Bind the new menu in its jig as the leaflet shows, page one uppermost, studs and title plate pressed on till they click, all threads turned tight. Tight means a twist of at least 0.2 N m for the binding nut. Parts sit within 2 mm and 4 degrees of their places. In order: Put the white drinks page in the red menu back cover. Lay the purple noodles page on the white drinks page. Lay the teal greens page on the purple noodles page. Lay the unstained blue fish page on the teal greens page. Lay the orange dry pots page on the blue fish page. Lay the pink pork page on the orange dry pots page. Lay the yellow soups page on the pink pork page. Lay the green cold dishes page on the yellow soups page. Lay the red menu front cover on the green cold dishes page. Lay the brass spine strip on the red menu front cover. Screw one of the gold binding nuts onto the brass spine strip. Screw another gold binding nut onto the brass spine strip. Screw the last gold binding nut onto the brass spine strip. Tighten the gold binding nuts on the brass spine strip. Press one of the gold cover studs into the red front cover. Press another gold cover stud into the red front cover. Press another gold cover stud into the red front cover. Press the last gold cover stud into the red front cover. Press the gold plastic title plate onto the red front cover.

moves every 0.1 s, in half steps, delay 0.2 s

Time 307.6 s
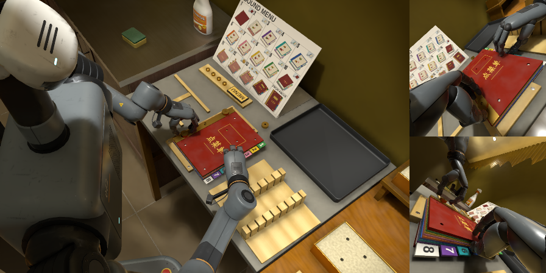C553 R520754416498576564498436576013t517532623i525561625m506561624r486561621e486703294 L482749442498600501409499459035t517479624i526428625m506428625r487460566e381659442

L503500500501486501500
hold
L499500499
Rt501502500
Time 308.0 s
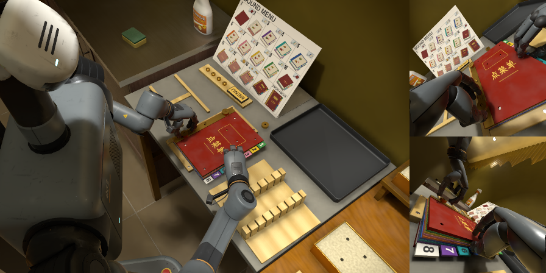C553 R520754415498576564498435576012t517532623i525561625m506561624r486561621e487704294 L483748442498600501424499435035t517479624i526428625m506428625r487460566e380670435

hold
L500502500
L499510501
L499518501
L500518500
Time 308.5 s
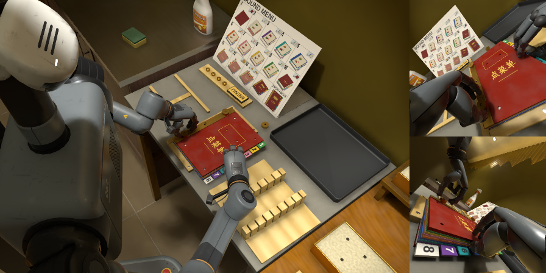C553 R520754415498576564498435576012t517532624i525561625m506561624r486561621e487704294 L483749442498600501424499435035t517479624i526428625m506428625r487460566e381670435

L500512500500500497500
hold
Lt501499500
hold
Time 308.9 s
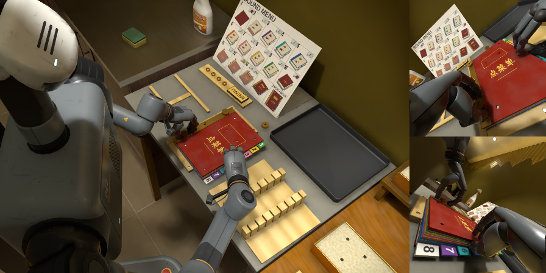C553 R520754415498576564498435576012t517532624i525561625m506561624r486561621e487704294 L483751442499600501424500435034t516479624i526428625m506428625r487460566e381672434

Rt502502500
Lt501497500i500503500m500503500
Lt501491500i499508500m500509500
Lt501488500i499512500m500512500
Lt501489498i500504499m500504499
Lt503473491i499511496m500510495r500499498
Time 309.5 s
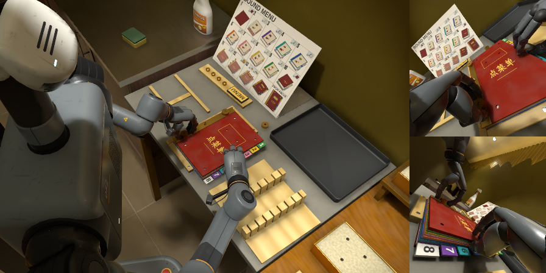C553 R520754415498576565498435576012t517532624i525561625m506561624r486561621e487704294 L483751442499600501424500436033t516478624i526429625m506430625r487460566e381672434

Lt505461483i499516493m500516491r500500497
Lt505461482i499517493m500518491r500500497
Li499517494r500500497
Lr500500497
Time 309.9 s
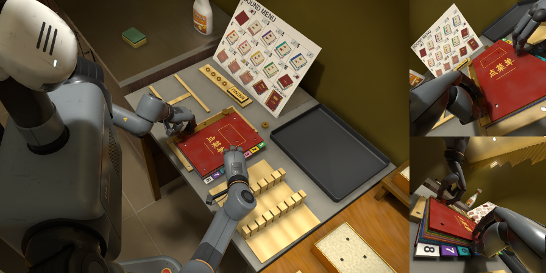C553 R520753415498576565498435576012t517533624i525561625m506561624r486561621e487704294 L482751441498600500424499436017t516471623i525437624m506437624r487460565e380671434

Lr500500497
Lr500500497
hold
Rt502502499 Lm500517492r500499498
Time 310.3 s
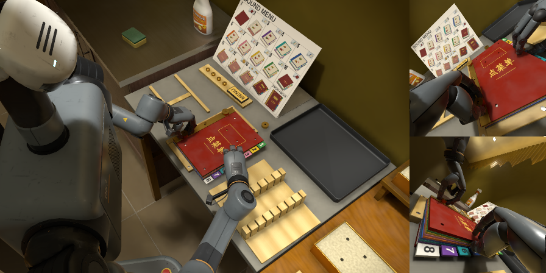C553 R520753415498576565498435576012t517533624i525561625m506561624r486561621e487704294 L482751441499600500424499435016t516470623i525438624m506437623r487460561e380672434

hold
Lt505464483r500499498
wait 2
L503506506501548501500t505464484r500498499
L503506503501588501500e525400583
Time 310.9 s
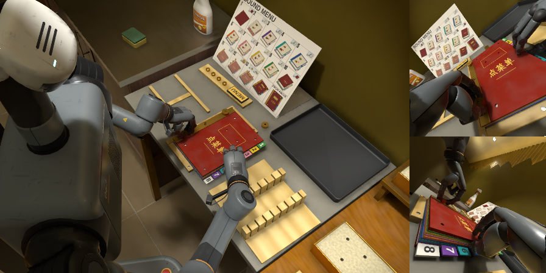C553 R520754415498576565498435576012t517533623i525561625m506561624r486561621e487704294 L482751441499600500424499435016t516470623i525438624m506437623r487459557e380672434

L501506504500566500500
Rt502502500 Lt501466485i499516494m500515493
L501506504500506500500
hold
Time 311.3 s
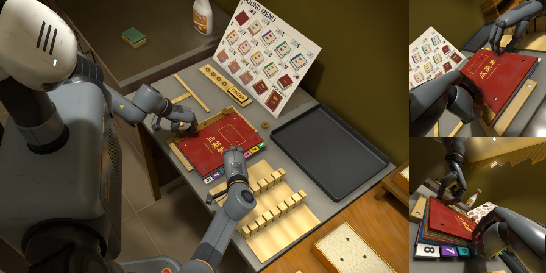C553 R520754415498576564498435576012t517532623i525561625m506561624r486561621e487704294 L482752441498600501404498472015t521470623i525438624m506439623r486457556e384658445

Lt498466485m500514494
Lt497467485i499515494m500513494
Lt498474490i499512496m500510496
Lt499491498i500504499m500504499
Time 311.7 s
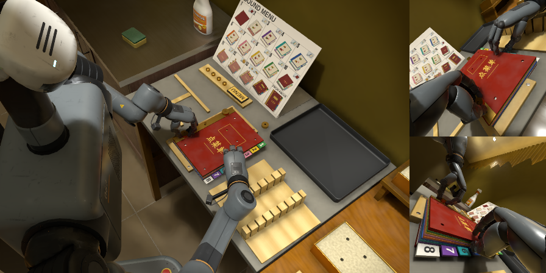C553 R520753415498576565498435576012t517532624i525561625m506561624r486561621e487704294 L482752441498600501404498473015t521470623i525438624m506439623r486457556e385657446

Lt501500500i500499500m500500499
Lt501501500i500499500m500499500
Rt501502500 L500506503501494499500t500501500i500498500m500498500
L501504501501464499500t500501500i500498500m500497500
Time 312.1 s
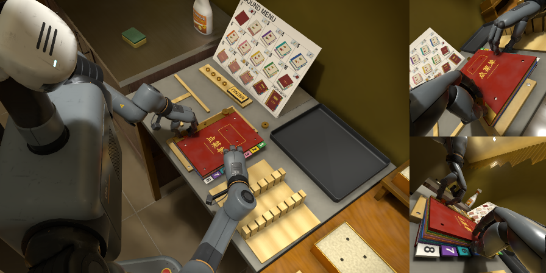C553 R520753415498576565498435576012t517532624i525561625m506561624r486561621e487704294 L482752441498600501404498473018t521472624i525437624m506438623r486457556e385657446

L503502503500438500500t499505500i501494500m500494500r500501502e477578441
L501502501500452500500t497507500i501493501m500493501r500502505
L503502500501480499500t497506500r500503506
Rt501503499 Lt496504500m500497501r500502507
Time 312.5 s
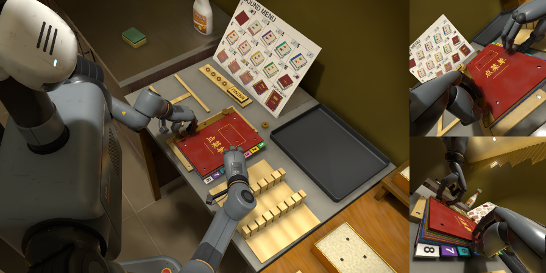C553 R520753415498576564498435576012t517532624i525561625m506561624r486561621e487704294 L483751442498600501415499447027t520476624i525432624m506433623r486457557e381665439

Li500497500m500498500r500501505
Lt498500500i500497500r500500504
L506502503i500497500
L513500507
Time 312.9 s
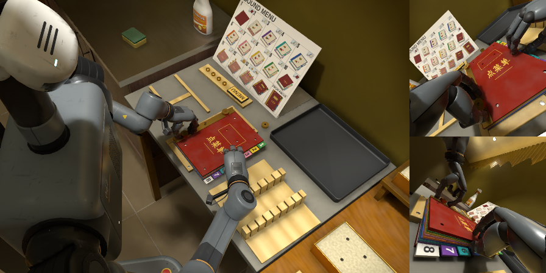C553 R520753415498576564498435576012t517533624i525561625m506561624r486561621e487704294 L483751442498600501418499443035t517480623i526429624m506428624r487460565e381669436

L518500513t499498500
L519500515t501495500i500501500m500501500
Rt501502499 L511500514t502487498i500504499m500504499r500500498
L504500516t503476496i499508499m500507498r500500497
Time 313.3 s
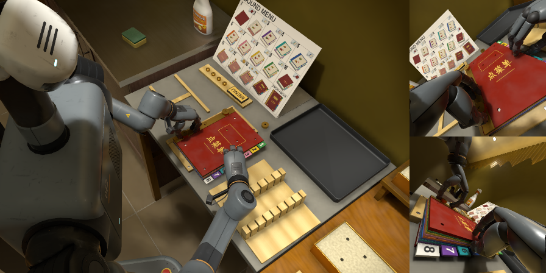C553 R520753415498576564498435576012t517533624i525561625m506561624r486561621e487704294 L485751443498600501418499443041t515485624i526427624m506428624r487460567e383670437

L500502517t503466493i499511498m500510497r500500497
Rt501502500 L500500520t502467492r500500497
L502500518501500499500t498493499i501493501m500493502r500500503
hold
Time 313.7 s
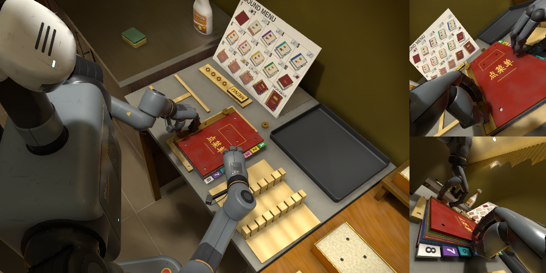C553 R520753415498576565497435576012t516533623i525561625m506561624r486561621e487704294 L485751444498600500418498443030t519483624i525437623m506437622r487460564e383669438

Lt496494499
Lt496489499i500497501
Lt496486499
Rt501502500 Lt496484498
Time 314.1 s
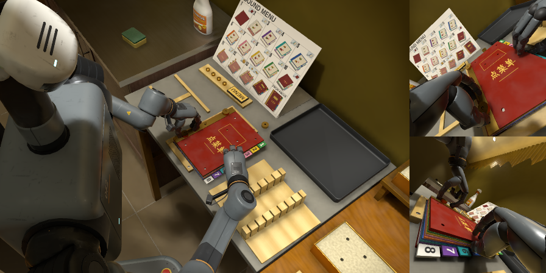C553 R520753415498576565498435576012t517533623i525561625m506561624r486561621e487704294 L485751445498600500418499443043t519488624i526429624m506429624r487460567e383669438

L503502508t496487498i501495500m500495500
L499502501t496487498i501494500e499496501
L490502493t496486498i501493500
L482502490
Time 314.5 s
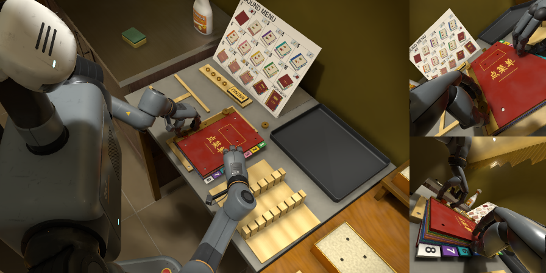C553 R520753415498576565498435576012t517533624i525561625m506561624r486561621e487704294 L485751445499600501418499443044t516486624i526427625m506426624r487460567e383669438

L476502490t501492499
L483502494t502497500
Lt503506501i500502500
Lt503509501
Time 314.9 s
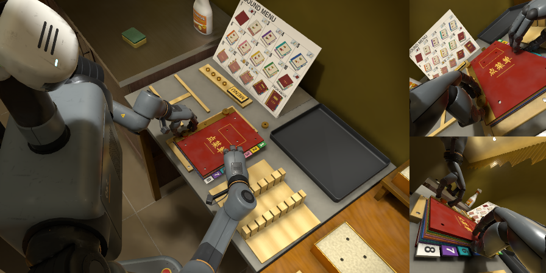C553 R520753415498576564498435576012t517533624i525561625m506561624r486561621e487704294 L481751443499600501418500443036t514474622i527420625m506424624r487460567e380667436

Rt501501499 Li500503500
Li500503500
Lt500502500i500503500
L499502499i500503500
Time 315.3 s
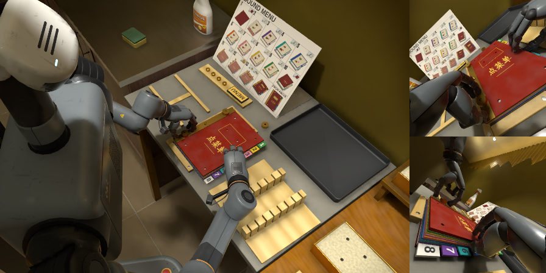C553 R520754415498576564498435576012t517532623i525561625m506561624r486561621e487704294 L481751443499600501418500443043t517482623i526421625m506424624r487460567e379667435

L503502491i500503500
Rt501502500 L508502486i500503500
L507502487
hold
Rt501502500
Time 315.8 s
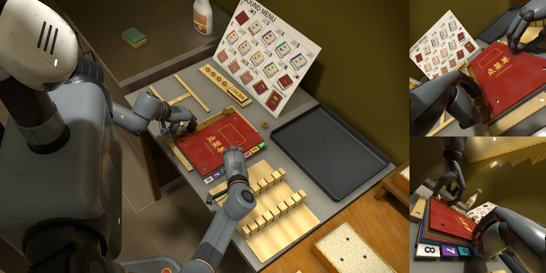C553 R520753415498576564498435576012t517532623i525561625m506561624r486561621e487704294 L481751442499600501418500443042t517483623i526424625m506424624r487460567e379668435

hold
L501502501t500498500i500504500m500502500
L510502507t500494500m500503500
L517500514t502478496i499511498m500510498r500500498
L523500517t503464488i499517495m500517494r500500497
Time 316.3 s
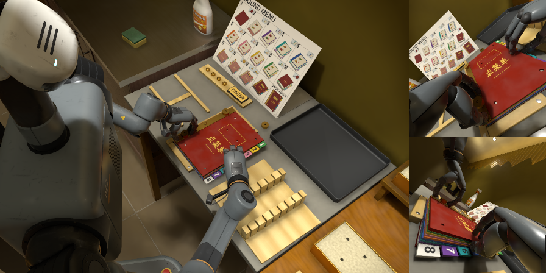C553 R520753415498576564498435576012t517532624i525561625m506561624r486561621e487704294 L482751441499600501418500443040t517482623i526426625m506425624r487460567e380669435

Rt501502500 L523500517i499515496m500516495r500500497
L520500520t500503501i501491502m500494503r500500502
L519500524t500504501i501485504m500487505
R506504506 L512502525i501486503e506490511
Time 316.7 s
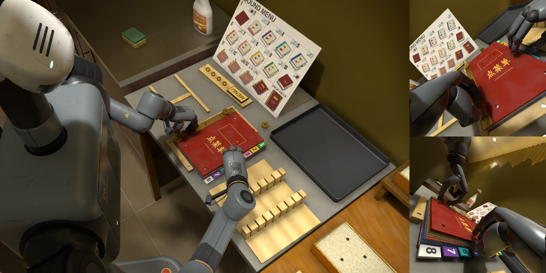C553 R519753415498576565497435576012t516532624i525561625m506561624r486561621e487704294 L484752442498600500418498443019t517476623i525442621m506440620r487460564e382670437

L502502521i500496501m500496501e502488510
Rt501503499 L497502514t498489499e499496501
R497500503 Lt497485499m500501500
Lt497484499
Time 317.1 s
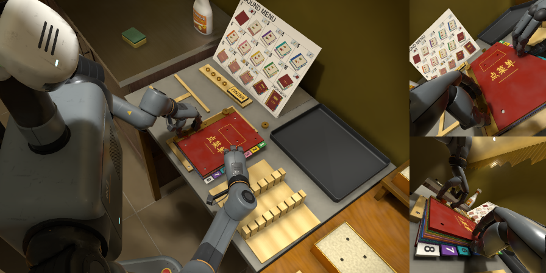C553 R520753415498576565498435576012t517533624i525561625m506561624r486561621e487704294 L486751445498600500418499443046t519490624i526428625m506427625r487460567e383668439

Rt500502500 Lt497483498
L501502504500500500500t497481498
Rt500502500 Lt497479497i500501499
L503502506t497479497
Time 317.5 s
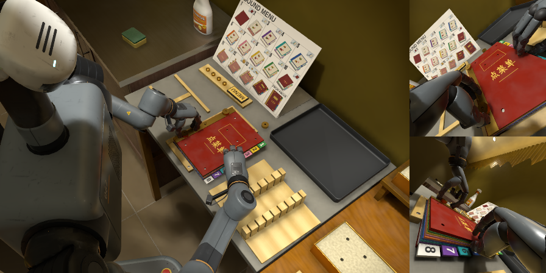C553 R520753415498576565498435576012t517533624i525561625m506561624r486561621e487704294 L485751445499600501418499443044t518488624i526427625m506428625r487460567e383669439

Lt497479496i500502499
Rt501502499 Lt497479496
L504502510t498483496i500495501m500495500
Rt502501499 L497502506t498483496m500494500
L490502502m500493500
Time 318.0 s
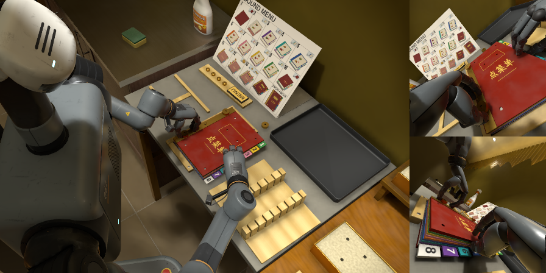C553 R520753415498576565497435576012t516533624i525561625m506561624r486561621e487704294 L485751444499600500418499443039t517483624i526428624m506428625r487460567e383669438

R503502503 L482502499
L479502499501502501500t499489497i500499500m500500499
Rt501502500 L486502500t500494499m500502500
R499500501 L494502500t501501500i500501499
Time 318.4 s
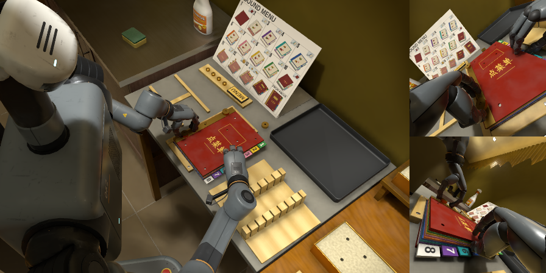C553 R520753415498576565498435576012t517532623i525561625m506561624r486561621e487704294 L482751443499600501418500443036t515475622i526422625m506421625r487460567e380668436

Lt502510503
Rt500502500 Lt502513503i500502500
Lt501511502
Li500502500
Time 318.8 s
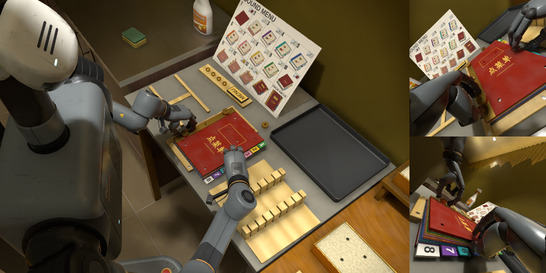C553 R520753415498576565498435576012t517532623i525561625m506561624r486561621e487704294 L480751443499600501417500444031t515470621i526422624m506423624r487460567e379667435

Li500503500m500502500
Li500504500
L500496500
L500480500t501500500
